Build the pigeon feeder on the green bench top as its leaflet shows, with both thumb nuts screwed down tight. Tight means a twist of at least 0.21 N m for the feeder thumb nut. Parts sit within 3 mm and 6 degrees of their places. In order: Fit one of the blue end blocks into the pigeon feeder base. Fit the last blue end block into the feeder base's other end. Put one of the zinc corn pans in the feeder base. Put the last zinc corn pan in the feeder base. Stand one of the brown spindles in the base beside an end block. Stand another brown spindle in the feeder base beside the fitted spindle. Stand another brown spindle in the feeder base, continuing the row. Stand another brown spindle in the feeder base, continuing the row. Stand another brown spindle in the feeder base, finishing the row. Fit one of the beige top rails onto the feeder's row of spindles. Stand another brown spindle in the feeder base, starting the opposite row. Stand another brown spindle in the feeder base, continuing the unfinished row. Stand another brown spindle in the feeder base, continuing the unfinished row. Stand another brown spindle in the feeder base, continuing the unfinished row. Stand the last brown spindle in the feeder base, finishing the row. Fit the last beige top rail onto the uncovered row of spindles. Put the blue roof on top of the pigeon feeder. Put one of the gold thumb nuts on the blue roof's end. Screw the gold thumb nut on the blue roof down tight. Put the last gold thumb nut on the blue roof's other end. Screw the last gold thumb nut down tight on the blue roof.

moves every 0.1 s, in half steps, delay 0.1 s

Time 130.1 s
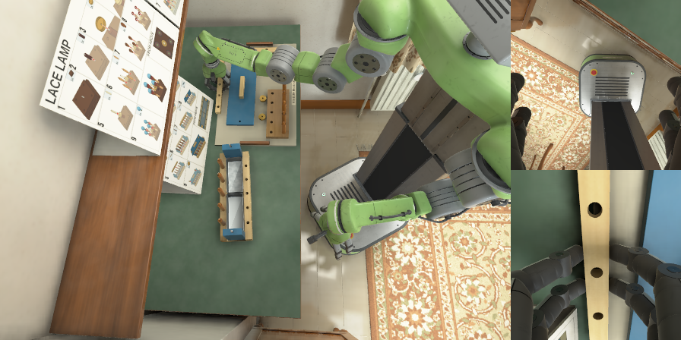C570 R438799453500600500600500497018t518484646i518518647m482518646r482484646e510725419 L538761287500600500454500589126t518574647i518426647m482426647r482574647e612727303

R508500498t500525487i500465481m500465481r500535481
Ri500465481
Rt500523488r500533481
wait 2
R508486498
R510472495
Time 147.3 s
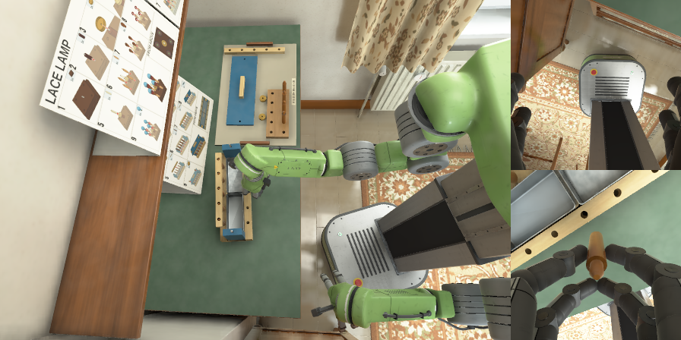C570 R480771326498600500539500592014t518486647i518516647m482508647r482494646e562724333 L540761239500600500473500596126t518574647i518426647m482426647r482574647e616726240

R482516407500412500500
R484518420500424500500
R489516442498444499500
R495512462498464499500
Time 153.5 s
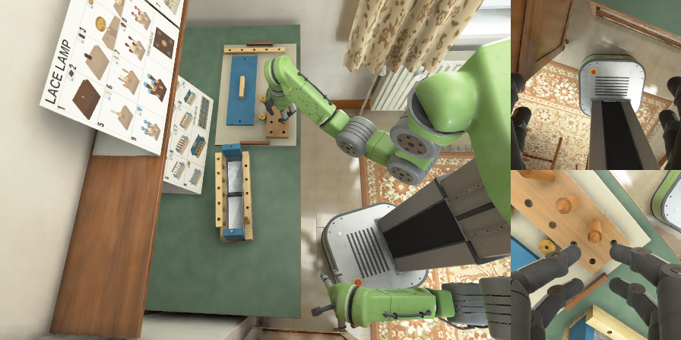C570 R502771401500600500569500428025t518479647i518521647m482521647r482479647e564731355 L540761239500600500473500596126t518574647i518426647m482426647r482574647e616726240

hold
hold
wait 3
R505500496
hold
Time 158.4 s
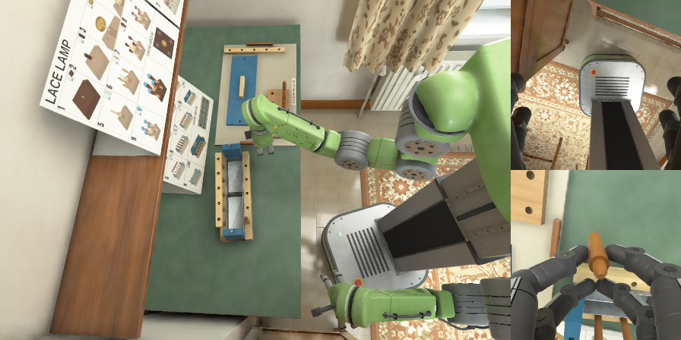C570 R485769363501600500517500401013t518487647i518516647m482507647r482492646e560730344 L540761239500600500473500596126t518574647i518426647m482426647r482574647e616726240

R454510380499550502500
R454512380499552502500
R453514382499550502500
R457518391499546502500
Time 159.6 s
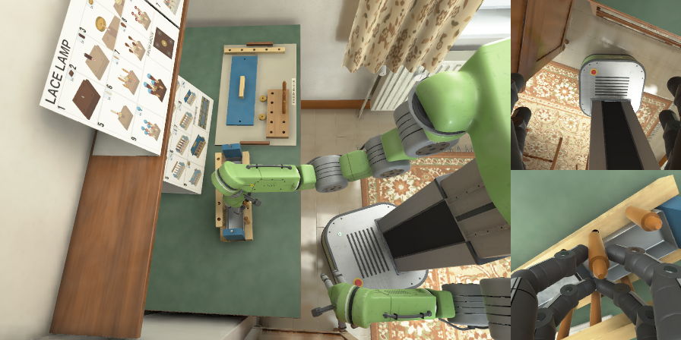C570 R466776318501600500453501412013t518487647i518516647m482507647r482492646e542737329 L540761239500600500473500596126t518574647i518426647m482426647r482574647e617726240

hold
hold
R507496504
hold
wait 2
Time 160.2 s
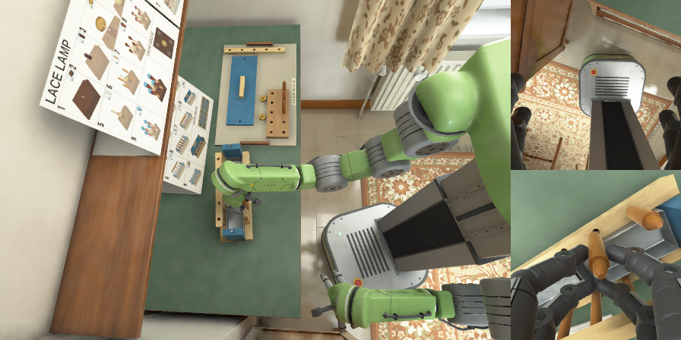C570 R465776319501600500453500412013t518487647i518516647m482507647r482492646e542737329 L540761238500600500473500596126t518574647i518426647m482426647r482574647e617726240

R510500504495500504500
R510504504491500506500
R509508505492500505500
R507510504
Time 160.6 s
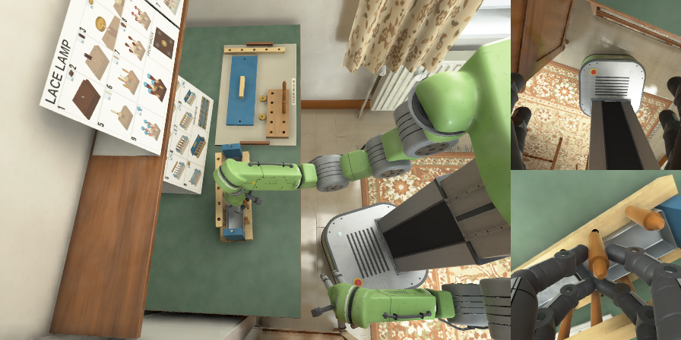C570 R466776319498600497453497412013t518487647i518516647m482507647r482492646e544739330 L540761238500600500473500596126t518574647i518426647m482426647r482574647e617726240

R505514503
R506516501
R506518501
R507518500
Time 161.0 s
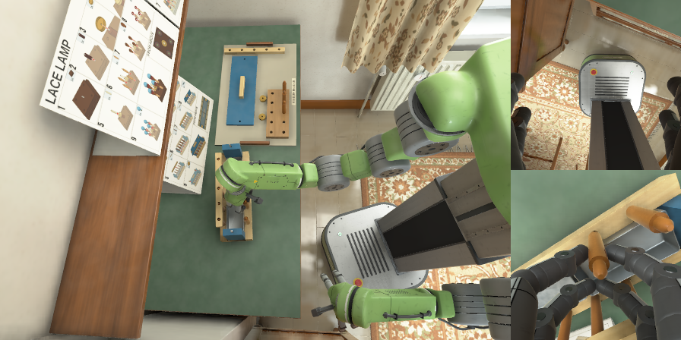C570 R466779319498600496453495412013t518487647i518516647m482507647r482492646e545741330 L540761239500600500473500596126t518574647i518426647m482426647r482574647e617726240

R506512501
hold
hold
hold
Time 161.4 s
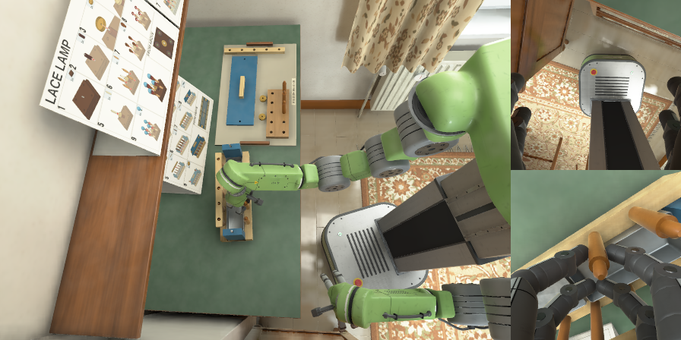C570 R466782319498600496453495412013t518487647i518516647m482507647r482492646e545742330 L540761239500600500473500596126t518574647i518426647m482426647r482574647e617726240

hold
hold
R506500501
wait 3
Rt500501500i500498499
Rt500501500i500499500m500499500r500501500
Rt500499500i500501500m500501500r500499500
Rt500498500i500502500m500502500r500498500
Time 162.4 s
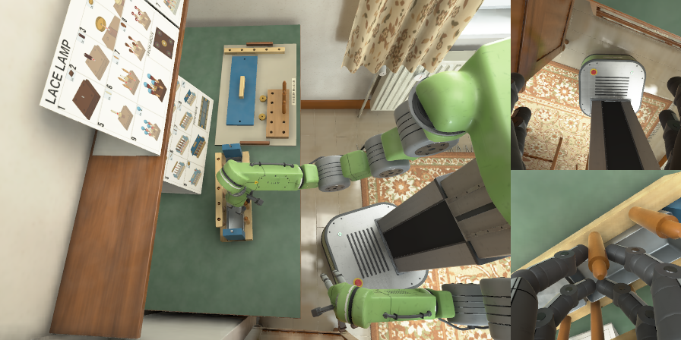C570 R466782319498600496453495412014t518487647i518517648m482507647r482492646e545742330 L540761239500600500473500596126t518574647i518426647m482426647r482574647e617726240

R505500503t500497500i500503500m500503500r500497500
Rt500497500i500503500m500504500r500496500
Rt500494499i500506499m500512500r500490500
Rt500496499i500503499
Ri500500499m500508500
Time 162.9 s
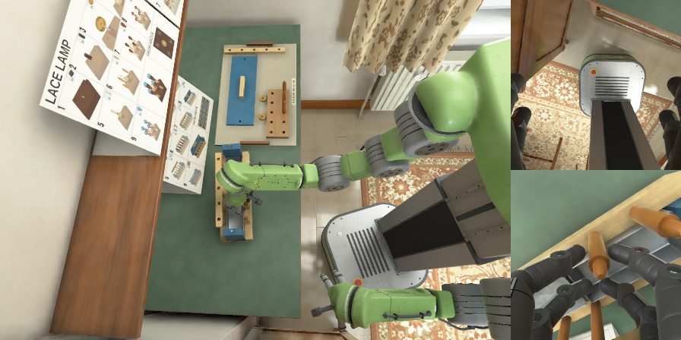C570 R466782319498600496453495412022t518482647i518520647m482512647r482487646e545742330 L540761239500600500473500596126t518574647i518426647m482426647r482574647e617726240

hold
R506488501
R507470500i500499500
R506452501
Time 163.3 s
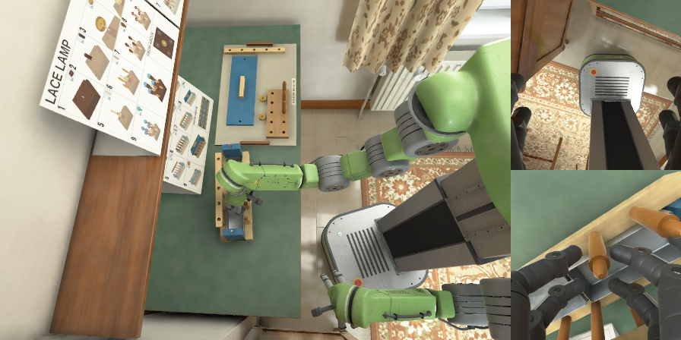C570 R466781319497600496453495412025t518480646i518521646m482520647r482481646e545741330 L540761239500600500473500596126t518574647i518426647m482426647r482574647e617726240

R508442502
R512438515500494500500t500499500i500501500m500501500r500498500
R520438533500488500500
R528446562502478501500
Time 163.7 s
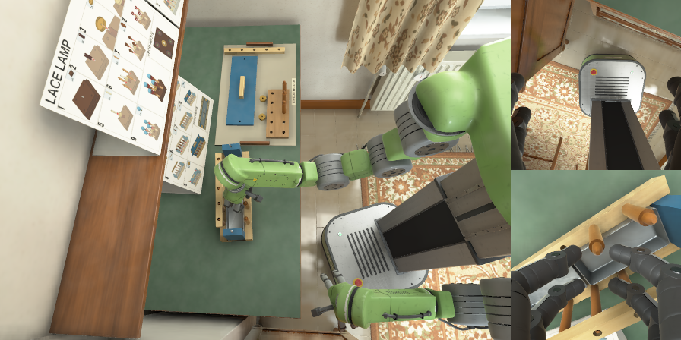C570 R466771320497600495454495411024t518480646i518520646m482520647r482480646e544737331 L540761238500600500473500596126t518574647i518426647m482426647r482574647e617726240

R538458591503466499500
R546474613503458499500
R548488624503454499500
R550498625504454500500
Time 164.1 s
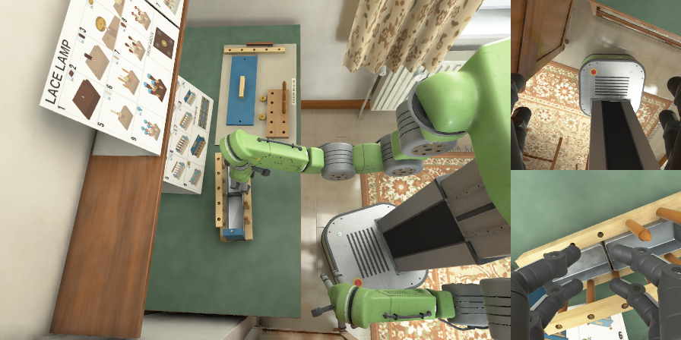C570 R472762336497600496474495403026t518479646i518521646m482521647r482479646e549729337 L540761239500600500473500596126t518574647i518426647m482426647r482574647e617726240

R550504625506452499500
R550508625506452499500
R550510625504454500500
R551514623504454500500
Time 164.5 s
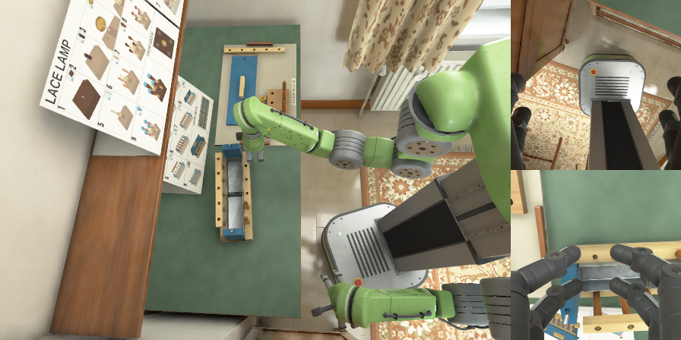C570 R481762361498600497508497400026t518479646i518521646m482521647r482479646e556727344 L540761239500600500473500596126t518574647i518426647m482426647r482574647e616726240

R553516624504454500500
R551516623504454500500
R552518621503454499500
R554522615504456498500
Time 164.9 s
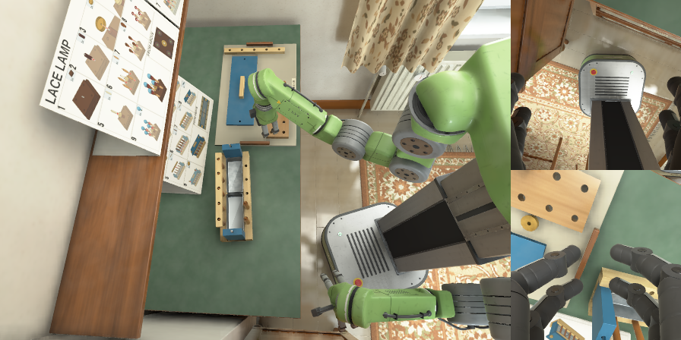C570 R491765387498600498539499408026t518479646i518521646m482521647r482479646e560726352 L540761239500600500473500596126t518574647i518426647m482426647r482574647e616726240

R553526605503460499500
R546524585504468500500
R538520561503478499500
R523512535503486499500
